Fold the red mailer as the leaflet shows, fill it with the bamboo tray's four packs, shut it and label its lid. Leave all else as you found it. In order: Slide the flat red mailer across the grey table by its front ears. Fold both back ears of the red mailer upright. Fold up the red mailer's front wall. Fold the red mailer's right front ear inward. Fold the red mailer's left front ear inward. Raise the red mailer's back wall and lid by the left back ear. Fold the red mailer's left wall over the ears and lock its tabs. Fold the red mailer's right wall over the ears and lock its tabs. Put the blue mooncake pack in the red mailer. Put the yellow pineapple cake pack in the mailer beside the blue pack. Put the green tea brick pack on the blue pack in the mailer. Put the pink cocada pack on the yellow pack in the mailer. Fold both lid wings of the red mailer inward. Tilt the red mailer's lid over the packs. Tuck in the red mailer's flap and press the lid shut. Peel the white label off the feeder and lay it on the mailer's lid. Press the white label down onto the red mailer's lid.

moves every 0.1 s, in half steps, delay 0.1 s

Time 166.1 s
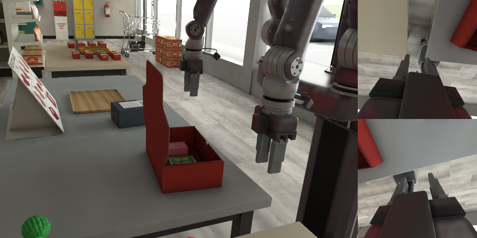C520 R518582539500600500473500596056e550462540 L555586409501600500472500596040e579465425

B499508491
hold
hold
hold
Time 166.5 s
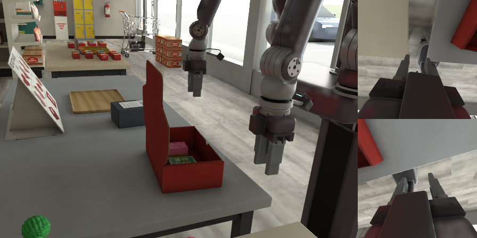C520 R520582540500600500474500597056e552462539 L554586409501600500474500597040e578465424

hold
hold
R491488485501486502494 L486486505498514501510
R477478469501468504500 L467472514497532503500
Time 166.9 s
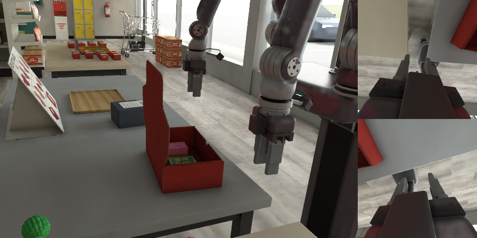C520 R519581538500600501471499596050e552462538 L553585409500600499477501597047e578465425

R463466451502450507500 L444458522494550507500
R453456436503438511500 L429448527494564509500
R449452428503430511500 L422442529492570508500
R447450426503428511500 L422440529492570508500
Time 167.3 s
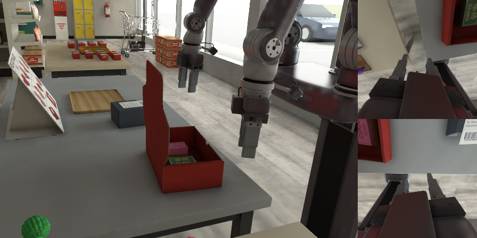C520 R509573526493600501434494575050e555459532 L539575414494600495520506598050e579461432

R447452428503430511500 L420440528494570509500
R445452427503430511500 L420442528494572509500
R442458431504428509500 L417450524492572508500
R436466437504428509500 L415460517492570506500
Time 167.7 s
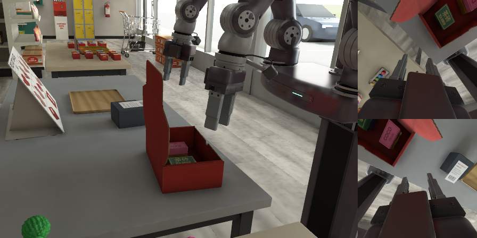C520 R497564511486599499406487532050e554459527 L522564420486599495566513574050e578459436

R425480447506430508500 L412474505491570504500
R418490458507432506500 L410488495489568501500
R427498470507444504500 L423498492492556500500
R447500482505460503500 L444502491494542500500
